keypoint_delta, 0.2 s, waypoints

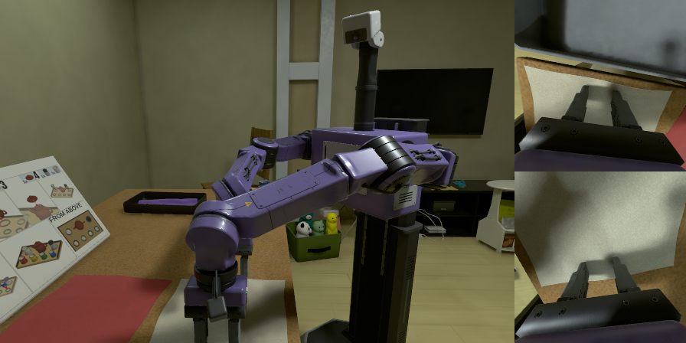R -61 396 602, 0 100 -5, -100 0 4, 45. L -68 396 405, 0 100 -7, -100 0 4, 42. Base. Camera 410, 0 22 98, 100 1 0

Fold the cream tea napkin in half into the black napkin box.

R500503500495500500504501499 L499504500501500499501500499 B500500500
